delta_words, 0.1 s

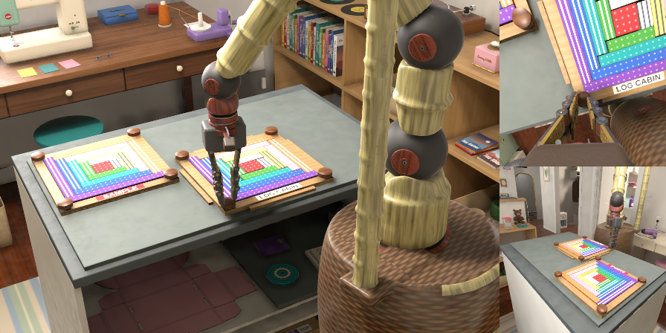R -79 855 1374, 0 100 0, 97 0 23, 19. Base. Camera 920, -2 50 87, 100 3 0

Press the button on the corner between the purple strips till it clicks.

R down 1 tipaway 0 open 24
